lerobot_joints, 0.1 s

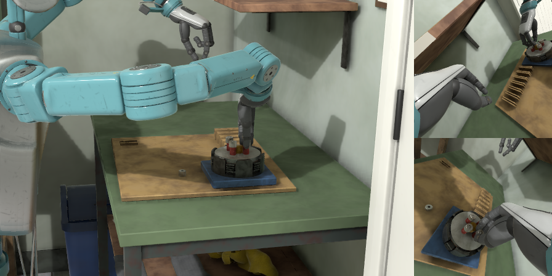R joints 128 64 -107 88 125 -65 -45, 577 -320 104, -1 0 -100, 46 89 0, 8, tips 16 36 124, 24 58 125, 6 59 126. L joints 145 26 -111 89 -72 44 -158, 623 25 235, 13 -12 -98, -73 66 -17, 1, tips 16 -35 124, 16 -59 125, 7 -43 74. Torso joints 139. Base. Camera -153 -1614 561, 42 86 -29, 90 -44 1
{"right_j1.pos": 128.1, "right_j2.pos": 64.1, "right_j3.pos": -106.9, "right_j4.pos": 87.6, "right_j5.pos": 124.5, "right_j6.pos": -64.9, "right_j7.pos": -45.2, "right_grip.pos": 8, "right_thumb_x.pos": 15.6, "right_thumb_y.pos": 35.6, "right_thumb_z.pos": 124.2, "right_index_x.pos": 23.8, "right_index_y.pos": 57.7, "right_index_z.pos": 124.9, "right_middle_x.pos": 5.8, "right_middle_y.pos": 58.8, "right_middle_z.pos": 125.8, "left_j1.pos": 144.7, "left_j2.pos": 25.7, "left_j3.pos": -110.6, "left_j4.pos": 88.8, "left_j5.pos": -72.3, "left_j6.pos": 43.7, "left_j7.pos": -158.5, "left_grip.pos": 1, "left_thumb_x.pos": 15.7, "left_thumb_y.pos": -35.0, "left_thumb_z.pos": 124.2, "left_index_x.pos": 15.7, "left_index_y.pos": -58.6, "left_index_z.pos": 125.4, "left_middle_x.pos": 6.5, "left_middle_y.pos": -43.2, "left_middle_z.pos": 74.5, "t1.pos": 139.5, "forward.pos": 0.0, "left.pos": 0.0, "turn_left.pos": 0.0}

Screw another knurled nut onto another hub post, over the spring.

{"right_j1.pos": 133.2, "right_j2.pos": 67.5, "right_j3.pos": -111.5, "right_j4.pos": 96.3, "right_j5.pos": 114.5, "right_j6.pos": -57.1, "right_j7.pos": -24.9, "right_grip.pos": 0, "right_thumb_x.pos": 16.8, "right_thumb_y.pos": 54.5, "right_thumb_z.pos": 117.1, "right_index_x.pos": 22.1, "right_index_y.pos": 49.8, "right_index_z.pos": 122.1, "right_middle_x.pos": 5.4, "right_middle_y.pos": 49.7, "right_middle_z.pos": 121.7, "left_j1.pos": 144.7, "left_j2.pos": 25.7, "left_j3.pos": -110.6, "left_j4.pos": 88.8, "left_j5.pos": -72.3, "left_j6.pos": 43.8, "left_j7.pos": -158.5, "left_grip.pos": 1, "left_thumb_x.pos": 15.6, "left_thumb_y.pos": -34.4, "left_thumb_z.pos": 124.3, "left_index_x.pos": 15.6, "left_index_y.pos": -58.7, "left_index_z.pos": 125.4, "left_middle_x.pos": 6.8, "left_middle_y.pos": -43.3, "left_middle_z.pos": 74.0, "t1.pos": 139.1, "forward.pos": -0.2, "left.pos": 0.0, "turn_left.pos": 0.0}
